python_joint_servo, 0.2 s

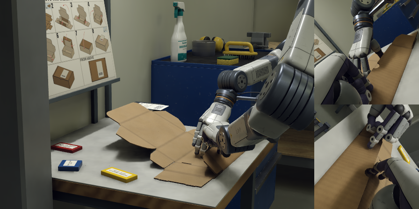R joints 35 35 -78 105 49 -42 -29, 385 -8 14, 19 3 -98, 0 100 3, 96, tips 13 -14 122, 19 103 125, 6 109 125, -13 107 122, -28 104 102. L joints 2 55 -61 112 36 9 -6, 335 86 41, 31 -49 -81, -44 68 -58, 0, tips 21 -44 80, 17 -52 126, 6 -43 74, -10 -41 66, -22 -39 59. Torso joints 802. Base. Camera -64 1410 477, 40 -89 -22, -91 -41 1
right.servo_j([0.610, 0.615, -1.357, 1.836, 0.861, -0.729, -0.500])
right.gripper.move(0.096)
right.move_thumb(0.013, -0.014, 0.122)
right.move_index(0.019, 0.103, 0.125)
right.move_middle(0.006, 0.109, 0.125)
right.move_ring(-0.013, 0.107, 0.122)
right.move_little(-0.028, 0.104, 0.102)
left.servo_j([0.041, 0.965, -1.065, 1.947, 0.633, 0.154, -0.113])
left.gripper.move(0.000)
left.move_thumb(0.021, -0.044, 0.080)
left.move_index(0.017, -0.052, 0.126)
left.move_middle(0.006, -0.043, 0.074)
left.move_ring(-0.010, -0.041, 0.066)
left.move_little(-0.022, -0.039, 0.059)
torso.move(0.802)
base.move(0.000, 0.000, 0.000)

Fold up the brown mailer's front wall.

right.servo_j([0.610, 0.609, -1.368, 1.813, 0.866, -0.739, -0.508])
right.gripper.move(0.090)
right.move_thumb(0.020, -0.008, 0.124)
right.move_index(0.022, 0.092, 0.127)
right.move_middle(0.006, 0.104, 0.126)
right.move_little(-0.028, 0.104, 0.103)
left.servo_j([0.028, 0.957, -1.042, 1.942, 0.635, 0.140, -0.123])
left.move_index(0.016, -0.055, 0.127)
torso.move(0.801)
